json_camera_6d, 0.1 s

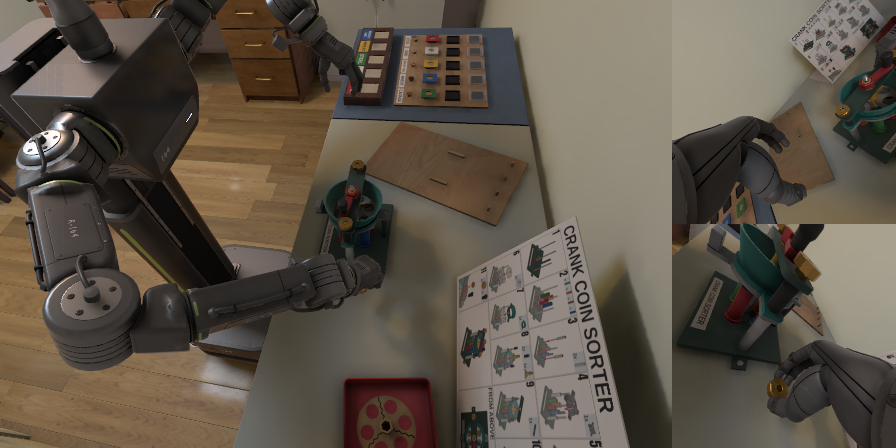R 52 126 752, 11 59 80, 69 -62 36, 21, tips 12 21 104, 21 54 106, 5 54 105, -8 34 48, -18 35 43. L 10 -301 815, 10 59 80, -93 -23 28, 49, tips 13 -8 104, 20 -70 105, 6 -70 105, -8 -34 55, -18 -32 50. Base. Camera 1556, -10 -59 -80
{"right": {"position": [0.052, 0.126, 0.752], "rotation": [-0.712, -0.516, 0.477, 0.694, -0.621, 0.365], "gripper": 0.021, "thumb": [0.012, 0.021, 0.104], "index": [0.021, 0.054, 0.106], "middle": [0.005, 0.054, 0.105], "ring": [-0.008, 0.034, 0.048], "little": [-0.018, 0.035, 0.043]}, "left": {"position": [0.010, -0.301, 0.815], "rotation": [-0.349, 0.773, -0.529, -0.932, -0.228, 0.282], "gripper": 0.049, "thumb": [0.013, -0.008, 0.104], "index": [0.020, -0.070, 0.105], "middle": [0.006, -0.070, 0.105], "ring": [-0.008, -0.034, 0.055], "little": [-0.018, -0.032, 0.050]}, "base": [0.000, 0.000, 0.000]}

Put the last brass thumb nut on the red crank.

{"right": {"position": [0.045, 0.078, 0.713], "rotation": [-0.770, -0.461, 0.442, 0.629, -0.663, 0.404], "gripper": 0.005, "thumb": [0.014, 0.036, 0.100], "index": [0.019, 0.047, 0.104], "middle": [0.005, 0.048, 0.103], "ring": [-0.009, 0.035, 0.047], "little": [-0.018, 0.035, 0.043]}, "left": {"position": [0.010, -0.301, 0.815], "rotation": [-0.349, 0.773, -0.529, -0.932, -0.229, 0.280], "gripper": 0.049, "thumb": [0.013, -0.008, 0.104], "index": [0.020, -0.071, 0.105], "middle": [0.006, -0.070, 0.105], "ring": [-0.008, -0.034, 0.055], "little": [-0.017, -0.033, 0.050]}, "base": [0.000, 0.000, 0.000]}
